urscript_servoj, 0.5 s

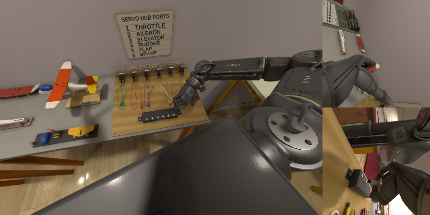R joints 84 81 -111 119 -28 64 27, 316 -187 59, 21 71 -67, -81 51 28, 3, tips 14 27 90, 16 48 91, 5 38 52, -9 36 47, -18 35 43. L joints -12 106 43 140 -111 60 -12, 461 211 361, 68 -69 -25, -56 -71 43, 81, tips 13 10 103, 18 -89 104, 3 -89 105, -11 -90 102, -24 -88 86. Torso joints 703. Base. Head -26 60. Camera 112 -29 490, 44 -21 -87, -43 -90 0
servoj([1.4659, 1.4071, -1.9315, 2.0717, -0.4911, 1.1097, 0.4769]) # right
rq_move(246) # right
set_thumb([0.014, 0.027, 0.090]) # right
set_index([0.016, 0.048, 0.091]) # right
set_middle([0.005, 0.038, 0.052]) # right
set_ring([-0.009, 0.036, 0.047]) # right
set_little([-0.018, 0.035, 0.043]) # right
servoj([-0.2136, 1.8567, 0.7424, 2.4517, -1.9320, 1.0407, -0.2169]) # left
rq_move(0) # left
set_thumb([0.013, 0.010, 0.103]) # left
set_index([0.018, -0.089, 0.104]) # left
set_middle([0.003, -0.089, 0.105]) # left
set_ring([-0.011, -0.090, 0.102]) # left
set_little([-0.024, -0.088, 0.086]) # left
set_torso([0.703])
set_base([0.000, 0.000, 0.0000])
set_head([-0.4462, 1.0532])

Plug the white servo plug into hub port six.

servoj([1.4275, 1.3531, -1.9839, 2.0121, -0.4422, 1.1676, 0.0013]) # right
rq_move(254) # right
set_thumb([0.015, 0.033, 0.087]) # right
set_index([0.017, 0.042, 0.088]) # right
servoj([-0.2145, 1.8553, 0.7413, 2.4537, -1.9352, 1.0408, -0.2153]) # left
set_base([0.000, 0.000, 0.0001])
set_head([-0.4445, 1.0505])
